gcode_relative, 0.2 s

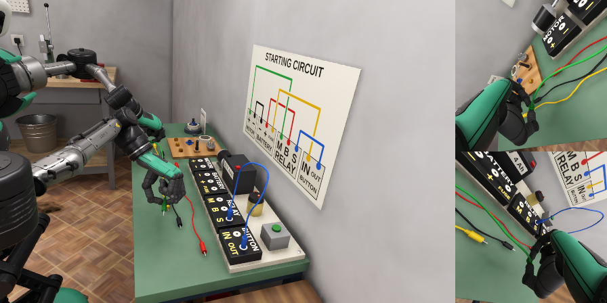R 515 -121 73, -3 -36 -93, 100 -8 0, 1, tips 18 34 107, 20 55 108, 7 45 63, -10 43 56, -22 42 51. L 465 257 76, -12 35 -93, -95 -32 0, 0, tips 17 -37 106, 18 -59 107, 7 -45 63, -10 -43 56, -22 -42 51. Base. Camera 507 -683 482, 23 88 -41, 97 -21 9

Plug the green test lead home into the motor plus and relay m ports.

T1 G91 G1 X13.5 Y7.6 Z20.4 A11.7 B-1.4 C-6.4 S0.0
T2 G91 G1 X17.2 Y-9.8 Z20.4 A-11.1 B-4.0 C7.1 S0.0
